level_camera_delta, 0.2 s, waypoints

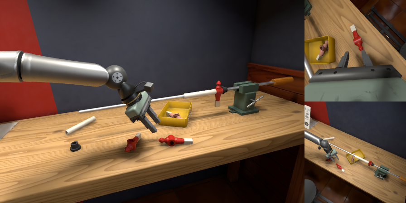R -11 305 577, 52 85 9, -29 27 -92, 39. Base. Camera 383, -2 35 94, 100 7 0

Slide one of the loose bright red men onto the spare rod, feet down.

R498515489478480485500 B500500500
